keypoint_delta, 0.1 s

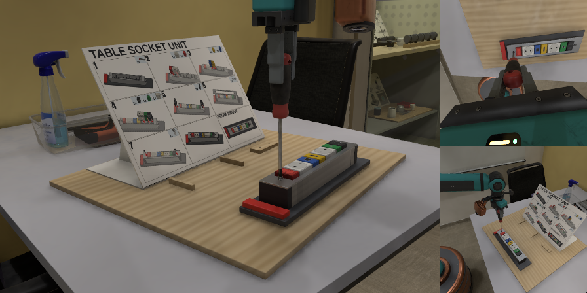R 93 93 656, 0 100 0, 54 0 84, 31. Camera 335, -1 30 95, 100 3 0

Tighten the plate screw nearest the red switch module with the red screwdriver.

R500502500513500529487500472
